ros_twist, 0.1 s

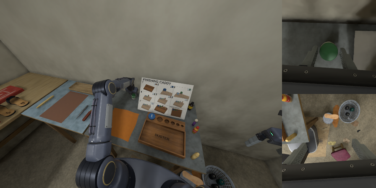R 336 -472 260, 0 0 -100, 0 -100 0, 110. L 700 283 55, 34 -2 -94, -6 -100 0, 53. Base. Camera 52 22 723, 70 20 -69, 27 -96 0

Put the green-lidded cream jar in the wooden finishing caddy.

right_twist: {linear: {x: 0.000, y: 0.000, z: 0.000}, angular: {x: 0.00, y: 0.00, z: 0.00}}
right_gripper: {position: 0.110}
left_twist: {linear: {x: -0.003, y: 0.004, z: 0.002}, angular: {x: 0.00, y: 0.03, z: 0.00}}
left_gripper: {position: 0.037}
cmd_vel: {linear: {x: 0.000, y: 0.000}, angular: {z: 0.00}}
